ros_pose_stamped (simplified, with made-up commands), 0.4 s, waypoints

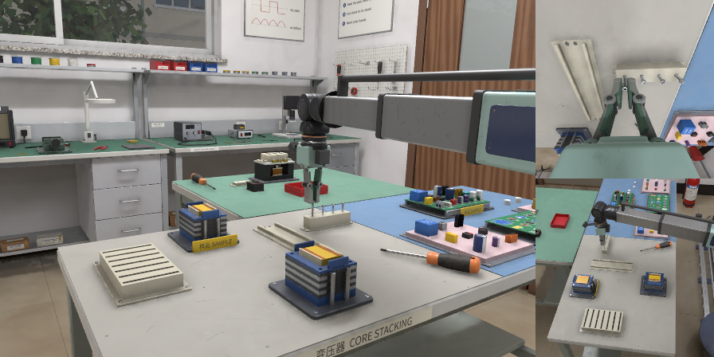R 895 -172 85, 0 0 -100, 0 -100 0, 8. Base. Camera 25 510 343, 83 -52 -19, -53 -85 2
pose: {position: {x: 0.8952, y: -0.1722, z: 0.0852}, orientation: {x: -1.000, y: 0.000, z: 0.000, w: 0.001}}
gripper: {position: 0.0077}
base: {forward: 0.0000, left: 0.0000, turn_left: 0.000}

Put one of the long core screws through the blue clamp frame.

pose: {position: {x: 0.8804, y: -0.1594, z: 0.1209}, orientation: {x: -0.999, y: -0.036, z: 0.000, w: 0.001}}
gripper: {position: 0.0004}
base: {forward: 0.0000, left: -0.0001, turn_left: 0.000}
